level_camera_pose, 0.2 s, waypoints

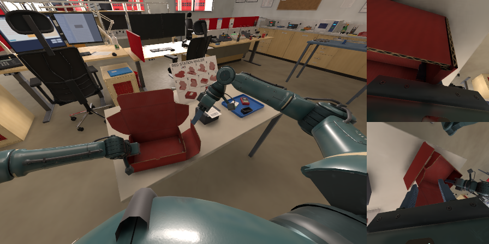R 57 359 405, -47 87 -14, -38 -34 -86, 52. L -253 525 338, -10 88 46, -97 1 -24, 9. Base. Head -16 43. Camera 549, 0 68 73, 100 0 0
R514590351453587486462466414052 L437631334490588546403501476009 B500500500 E500500

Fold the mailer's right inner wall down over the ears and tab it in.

R517590352448584485459460418052 L436632335489587548403501476000 E501500
